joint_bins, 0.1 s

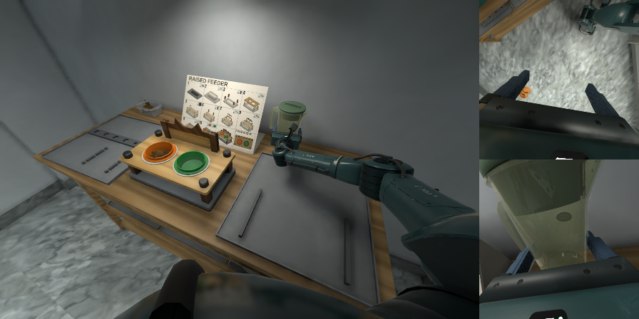R joints 59 37 -84 61 -26 -60 -66, 706 -407 108, 84 -54 -5, -54 -84 1, 93. L joints 105 104 -77 131 106 -112 130, 243 413 274, 1 0 -100, -98 -18 -1, 110. Torso joints 397. Base. Head -15 42. Camera 111 -22 532, 72 -19 -67, -26 -96 0

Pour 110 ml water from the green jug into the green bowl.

128 128 128 128 128 128 128 194 128 128 128 128 128 128 128 255 128 128 128 128 128 128
